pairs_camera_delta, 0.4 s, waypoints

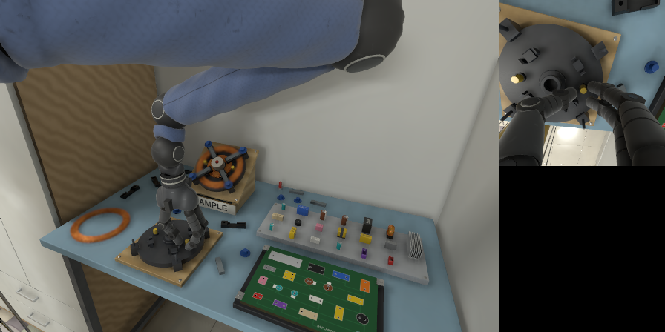R -178 203 786, 5 90 42, 96 7 -26, 17, tips 0 -20 176, 15 19 178, -15 19 178. Base. Camera 583, 1 -90 -44

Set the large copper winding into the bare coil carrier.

position x=+0 y=-22 z=-11 grip=-1 thumb thumb_x=+0 thumb_y=+0 thumb_z=+0 index index_x=+0 index_y=+0 index_z=+0 middle middle_x=+0 middle_y=+0 middle_z=+0 | base forward=+0 left=+0 turn_left=+0.0
